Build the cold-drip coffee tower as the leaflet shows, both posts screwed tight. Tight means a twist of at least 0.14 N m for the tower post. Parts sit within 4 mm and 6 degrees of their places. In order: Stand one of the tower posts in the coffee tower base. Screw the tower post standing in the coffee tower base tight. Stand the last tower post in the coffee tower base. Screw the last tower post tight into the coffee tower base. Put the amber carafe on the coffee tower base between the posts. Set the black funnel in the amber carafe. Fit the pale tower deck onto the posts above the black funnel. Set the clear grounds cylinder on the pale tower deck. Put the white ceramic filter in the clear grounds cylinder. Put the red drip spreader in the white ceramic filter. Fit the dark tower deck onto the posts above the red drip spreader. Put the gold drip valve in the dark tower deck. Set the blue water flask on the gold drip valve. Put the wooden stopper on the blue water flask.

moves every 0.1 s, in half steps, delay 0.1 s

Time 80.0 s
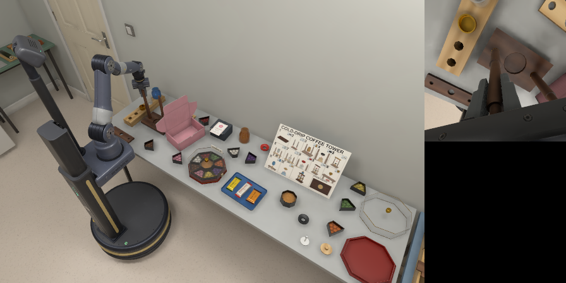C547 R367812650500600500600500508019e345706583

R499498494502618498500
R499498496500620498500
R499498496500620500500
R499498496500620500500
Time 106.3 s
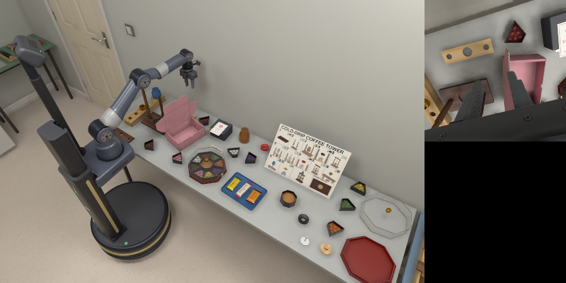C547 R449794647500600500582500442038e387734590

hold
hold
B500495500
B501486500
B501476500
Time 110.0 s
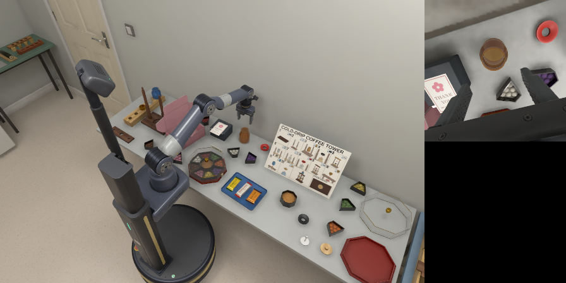C547 R538825591500600500581500442076e478740536

R498532498
R498514498
hold
hold
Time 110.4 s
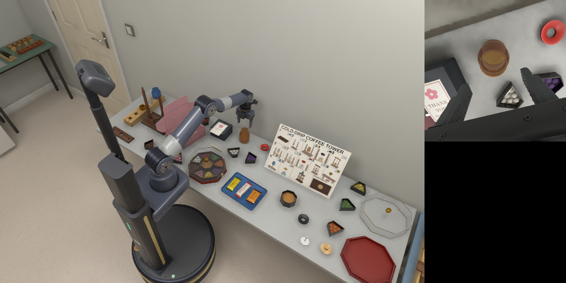C547 R538831591500600500581500442076e479743537

R503524507
R506552511
R504568509
R503564505
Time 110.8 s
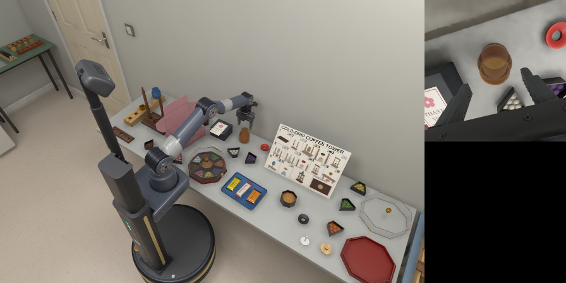C547 R539839593500600500581500442076e480748539

R500552502
R500536500
R498516498
R500504498
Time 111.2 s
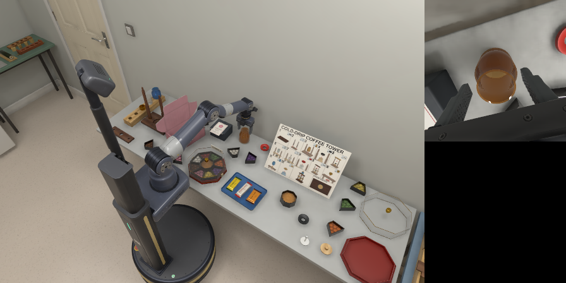C547 R539849593500600500581500442076e482755541

hold
hold
R498498498500500500471
hold
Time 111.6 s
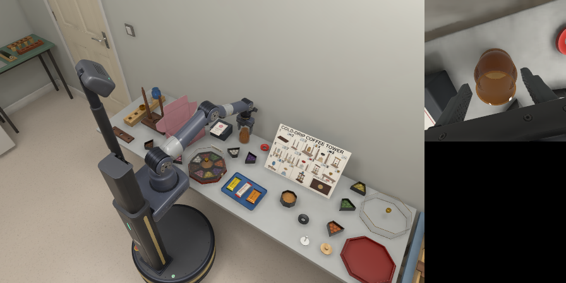C547 R539849593500600500581500442076e482756541

hold
hold
hold
hold
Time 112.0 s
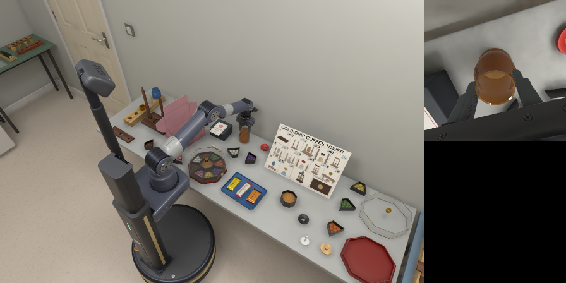C547 R539849593500600500581500442053e482756541

R498494500
R498472500500500500494
R500442498
R500414498
R498398498
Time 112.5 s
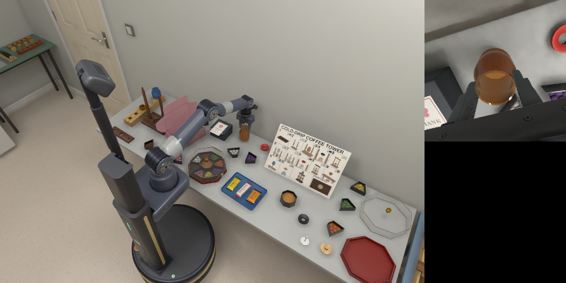C547 R539841593500600500581500442052e481752540

R498390498
R498388498
R498392498
R500388500
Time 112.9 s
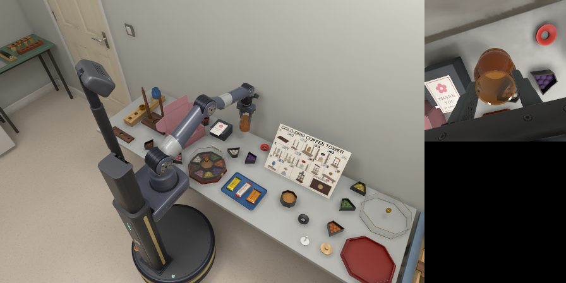C547 R539818593500600500581500442052e478742537

R500388498
R498390498
R495396495
R487402493
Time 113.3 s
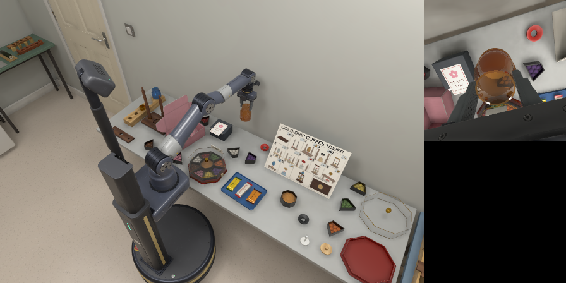C547 R539795593500600500581500442052e477738536

R472418484
R454440475
R434458465
R417476457
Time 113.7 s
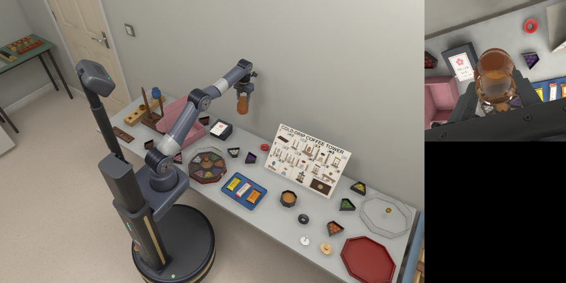C547 R532779589500600500581500442052e472729532

R408488451
R402492448
R402494448
R402494448
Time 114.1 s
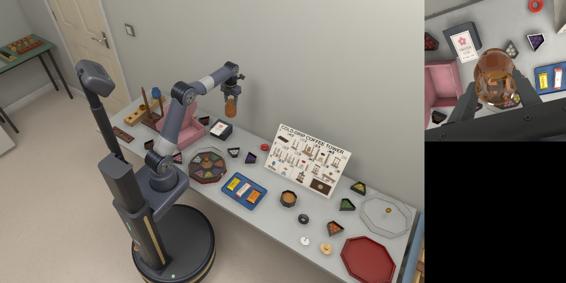C547 R512777579501600500581499442052e456709520

R404494451
R402494448
R402494448500502500500
R402494448
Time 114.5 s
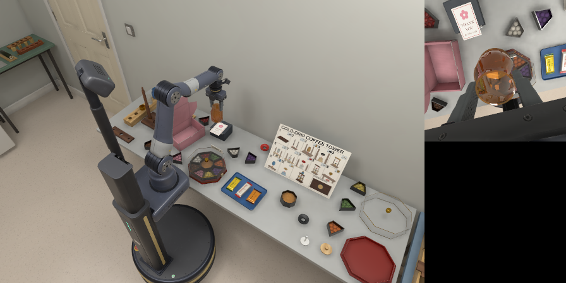C547 R491776569501600500581499442052e440698507

R402492448
R406492451500500502500
R406494451
R404494451
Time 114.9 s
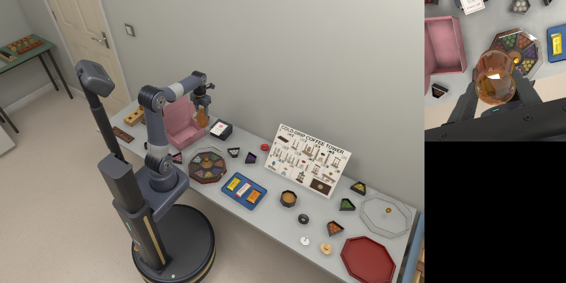C547 R470775558501600500581499441052e426692492

R405492453
R405492455
R410494472
R416494494500502502500
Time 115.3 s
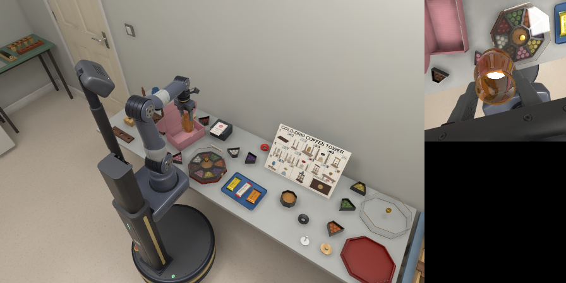C547 R449774548501600500581499441052e416691475

R424492526
R433492552
R440492576
R444492589
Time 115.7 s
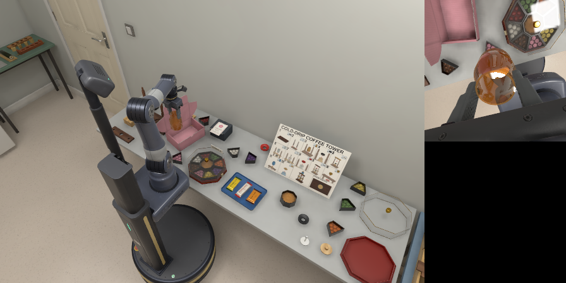C547 R433773554501600500580499440052e417692473

R444494597
R444494597
R444492597
R445492595
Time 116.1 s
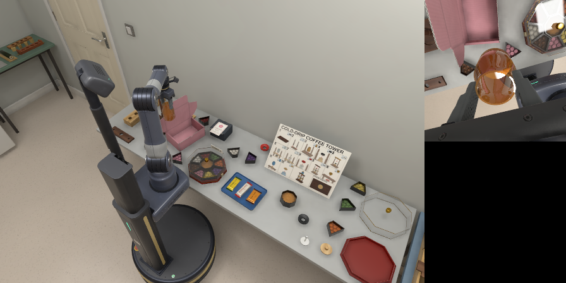C547 R421771575501600499580499440052e419692490

R444494597502502500500
R443494595
R443492593
R446492591
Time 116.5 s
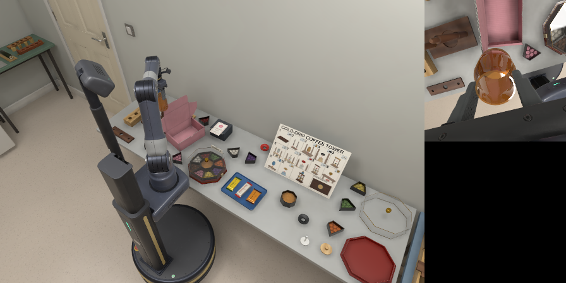C547 R408770595501600500580499439052e416696510

R446494591
R446494589
R446492591
R446494591
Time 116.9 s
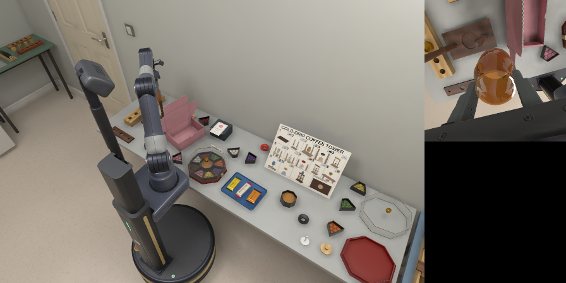C547 R396769615501600500580499439052e411706529

R449502584
R453512576502502500500
R464532558
R476552538
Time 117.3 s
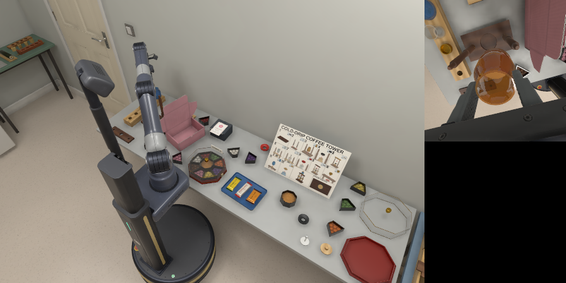C547 R385771633501600500579499439052e403725550

R488574520
R496592509
R500600500
R500604498
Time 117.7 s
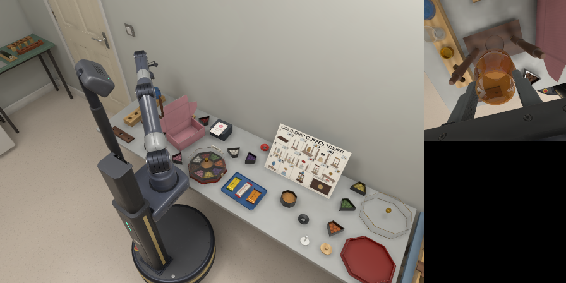C547 R382789638501600500579499439052e401732555

R500604498
R500604498
R501606496
R501600496
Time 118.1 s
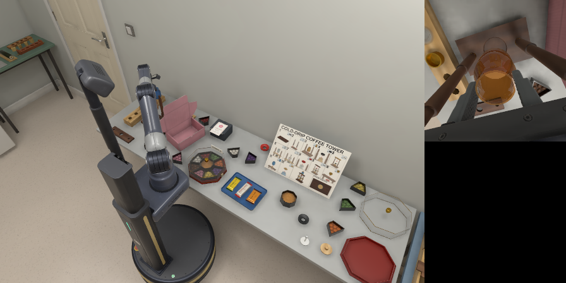C547 R382813638501600500579499439052e401735556

R500588498
R500574498
R500554498
R502532498
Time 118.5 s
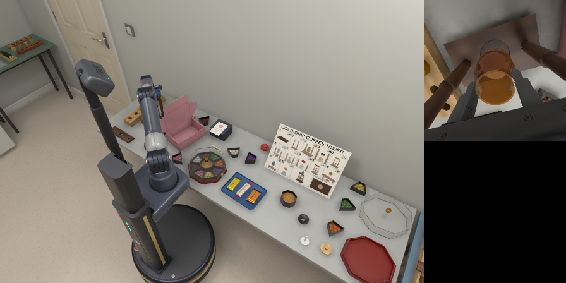C547 R382832638501600500579499439052e400741560

R502514498
R500502498
hold
hold
hold
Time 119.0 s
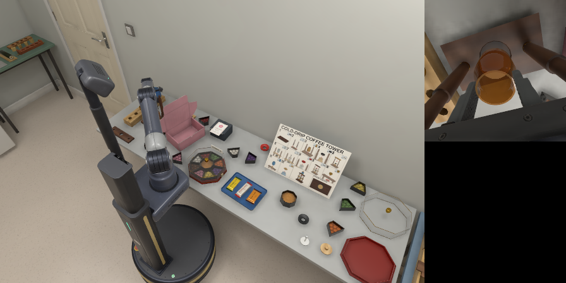C547 R382835638501600500579499439052e400744561

hold
hold
R503496496
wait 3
R506514503
R511530506
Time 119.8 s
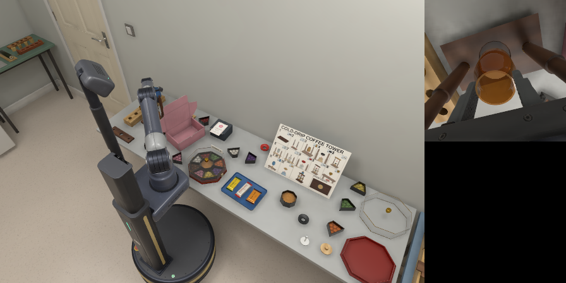C547 R383835638501600500579500439052e400743561

R509534504
R502524500
R498518498
R500514498
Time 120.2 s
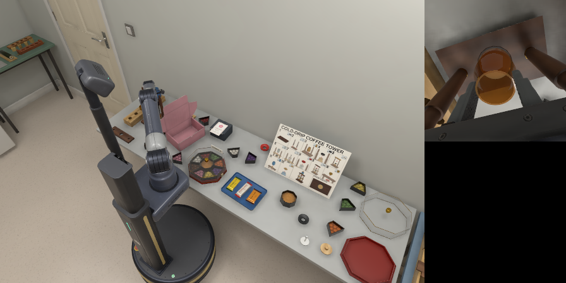C547 R384842639501600500579499439052e400748563

R500514498
R500514498
hold
hold
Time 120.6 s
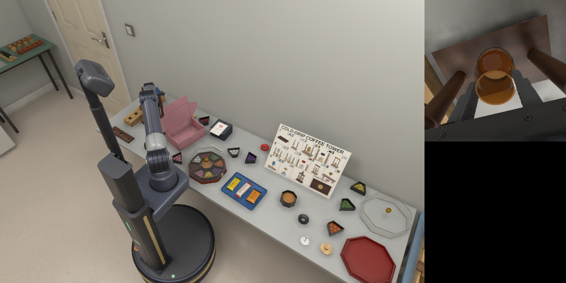C547 R384845639501600500579500439053e400750564

R501502496500498500517
hold
hold
hold
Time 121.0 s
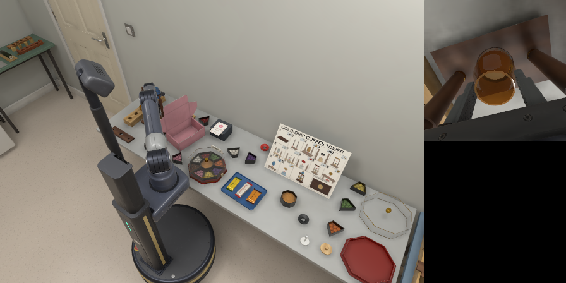C547 R384846639501600500580499439063e400750564

R500492498
R500470498
R500444498
R500418498
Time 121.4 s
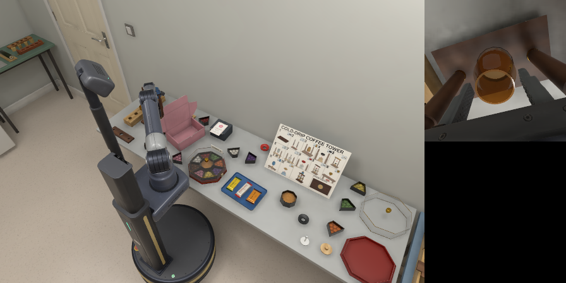C547 R384844639501600500580499439069e400749563

R500400498
R501392496
R501390496
R501390496
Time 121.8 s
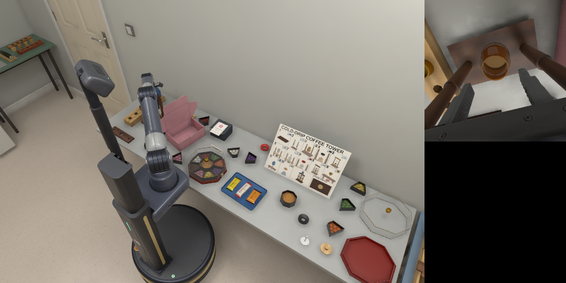C547 R384824639501600500580500439069e401740559

R503390496
R502390498
R503394496500502500500
R503398493
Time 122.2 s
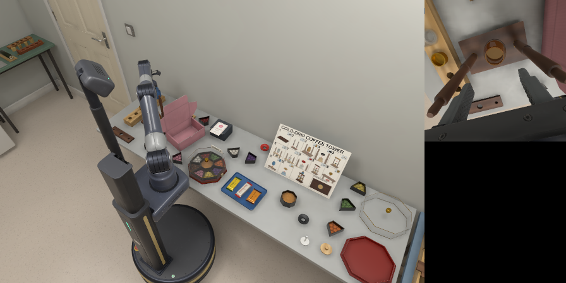C547 R384800639501600500580500439069e402733556

R511406488
R527426479
R541446467
R558472452
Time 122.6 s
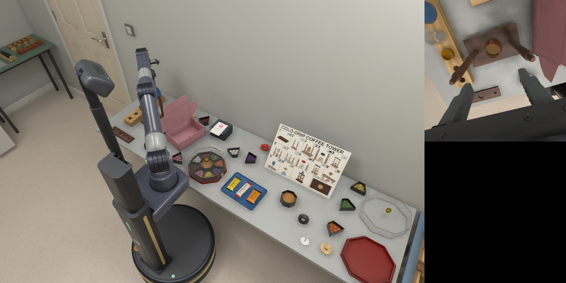C547 R387781637501600501579500439069e403729553

R575490439
R582502433500498500500
R585506431
R585506431
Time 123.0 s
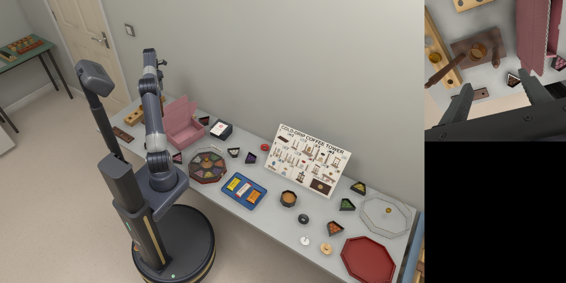C547 R402778625501600501579500439069e411714540

R585506431
R582506433
R584506433
R584506433
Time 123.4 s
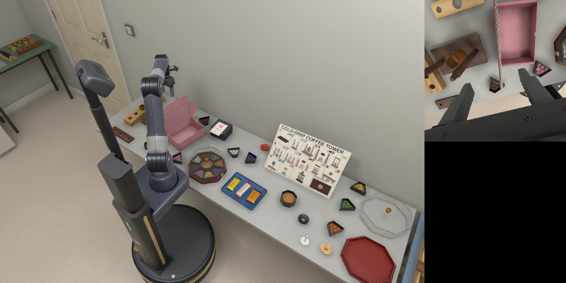C547 R420779611500600501580500440069e419704527

R585506431
R585506431498498500500
R587506431
R587508431
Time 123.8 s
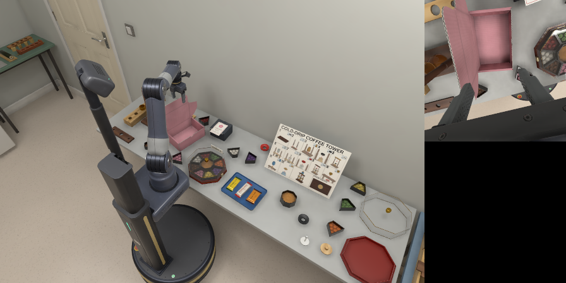C547 R438781596500600500580500440069e425698516

R584508433
R582506433
R584506433
R584506433
